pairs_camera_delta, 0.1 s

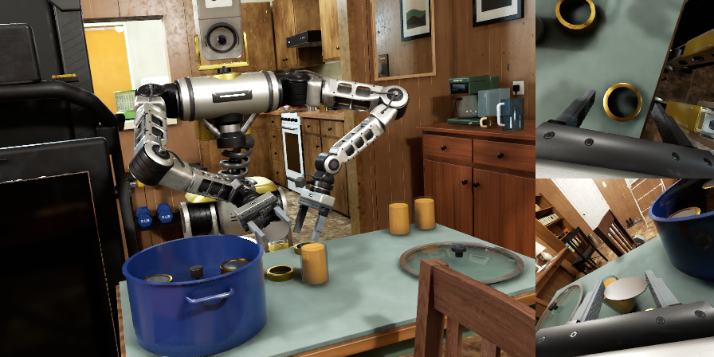R 18 124 1220, 45 40 -80, -85 46 -25, 64. L 110 156 1424, -31 95 -1, -44 -13 89, 90. Base. Camera 492, -9 -98 -18

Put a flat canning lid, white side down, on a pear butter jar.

R: position x=+52 y=+0 z=-17 rotation rx=-18.0 ry=-3.7 rz=+3.3 grip=-4 | L: position x=+0 y=+0 z=+0
